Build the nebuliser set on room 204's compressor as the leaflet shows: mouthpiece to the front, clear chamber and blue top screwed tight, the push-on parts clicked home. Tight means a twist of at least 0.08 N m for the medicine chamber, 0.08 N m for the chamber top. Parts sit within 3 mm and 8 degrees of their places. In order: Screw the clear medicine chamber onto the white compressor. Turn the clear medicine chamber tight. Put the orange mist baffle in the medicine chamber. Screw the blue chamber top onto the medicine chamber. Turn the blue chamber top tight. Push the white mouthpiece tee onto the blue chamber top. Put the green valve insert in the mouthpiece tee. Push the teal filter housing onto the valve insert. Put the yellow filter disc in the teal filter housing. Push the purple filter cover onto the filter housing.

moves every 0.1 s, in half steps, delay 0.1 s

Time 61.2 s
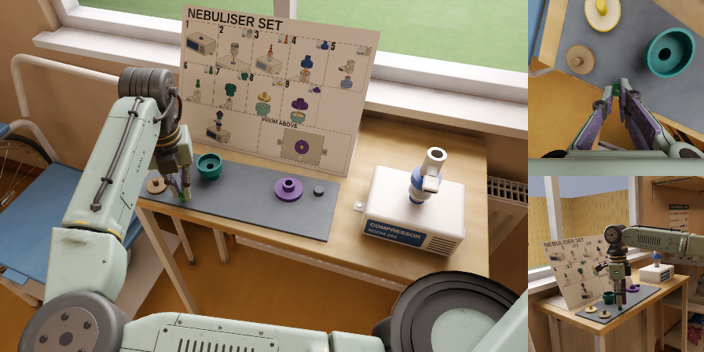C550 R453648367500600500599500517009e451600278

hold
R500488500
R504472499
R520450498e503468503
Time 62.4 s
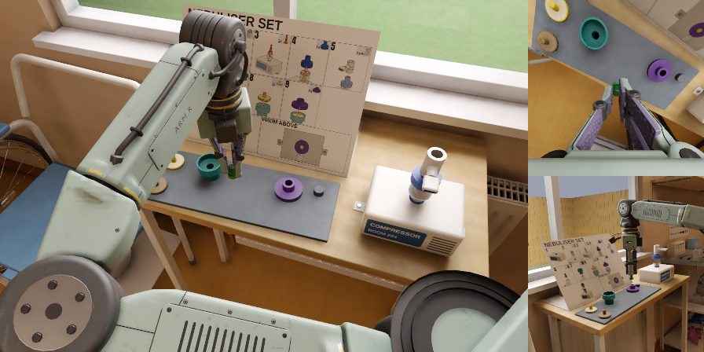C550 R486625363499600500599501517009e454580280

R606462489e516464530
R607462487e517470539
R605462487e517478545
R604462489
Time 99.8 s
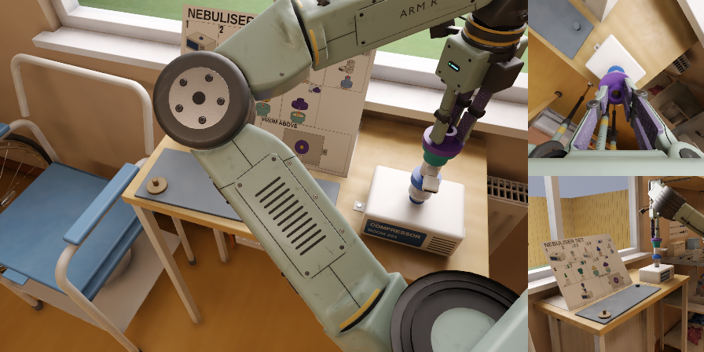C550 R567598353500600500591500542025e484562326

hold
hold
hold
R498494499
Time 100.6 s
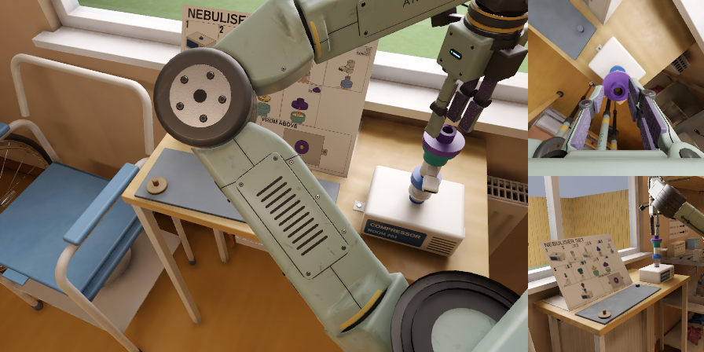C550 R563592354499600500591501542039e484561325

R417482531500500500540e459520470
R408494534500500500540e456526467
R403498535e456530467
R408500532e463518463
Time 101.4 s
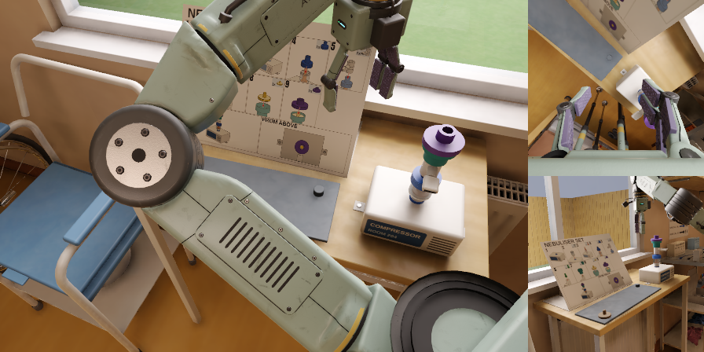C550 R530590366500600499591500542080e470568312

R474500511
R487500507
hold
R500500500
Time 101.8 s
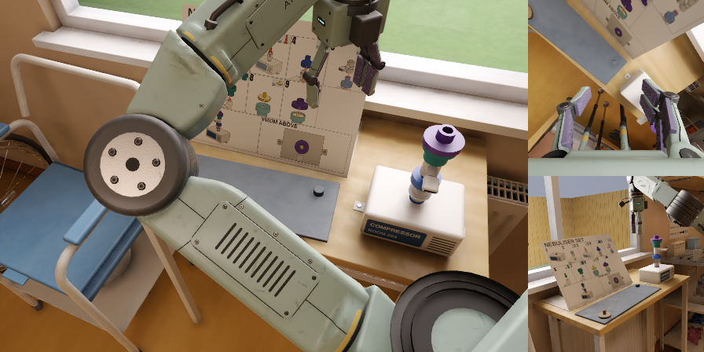C550 R527590368500600500591500542080e469569311

hold
hold
hold
hold
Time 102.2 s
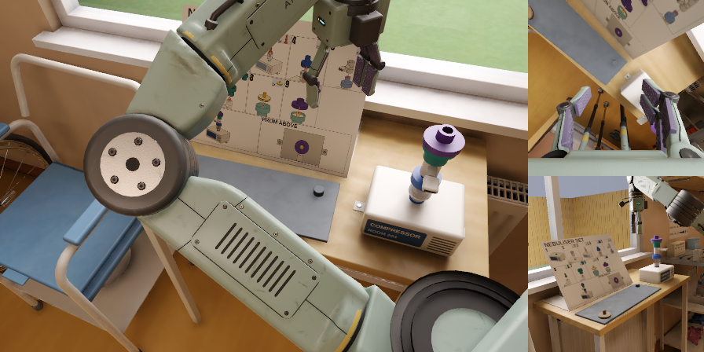C550 R527590368500600500591500542080e469569311

hold
hold
hold
hold
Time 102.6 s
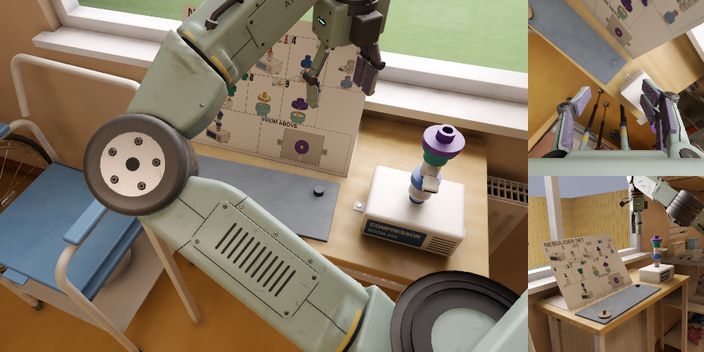C550 R527590368500600500591500542080e469569311

done
